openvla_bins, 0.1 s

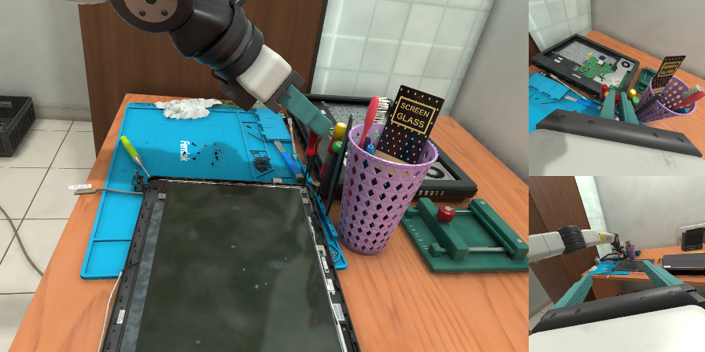R -547 -33 90, 82 -15 55, 55 50 -67, 110. L 68 -72 538, 64 41 65, 41 53 -74, 11. Camera 343, 12 -83 -54

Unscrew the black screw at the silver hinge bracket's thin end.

128 128 128 128 128 128 255 128 128 128 127 139 135 0
